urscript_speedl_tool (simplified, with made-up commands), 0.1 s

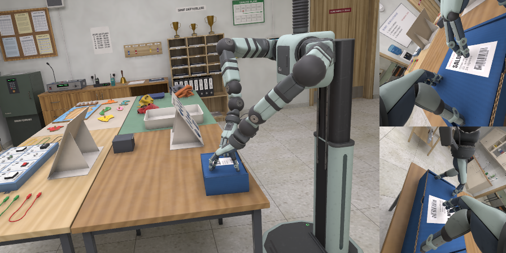R 137 467 1221, 3 100 5, -55 5 -83, 81, tips 13 -11 103, 18 89 104, 4 90 105, -11 90 102. L 91 488 1089, -3 100 0, 92 3 -38, 81, tips 13 10 103, 18 -88 105, 3 -90 105, -10 -90 102. Base. Camera 1355, -3 27 96, 100 10 0

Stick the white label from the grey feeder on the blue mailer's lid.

right: speedl(in_tool([-0.100, 0.130, 0.020, 0.00, 0.00, 0.00]), a=5)
right: rq_move(1)
right: set_thumb([0.000, 0.000, 0.000])
right: set_index([0.000, 0.000, 0.000])
right: set_middle([0.000, 0.000, 0.000])
right: set_ring([0.000, 0.000, 0.000])
left: speedl(in_tool([0.000, 0.000, 0.000, 0.00, 0.00, 0.00]), a=5)
left: rq_move(0)
left: set_thumb([0.000, 0.000, 0.000])
left: set_index([0.000, 0.000, 0.000])
left: set_middle([0.000, 0.000, 0.000])
left: set_ring([0.000, 0.000, 0.000])
set_base([0.000, 0.000, 0.00])
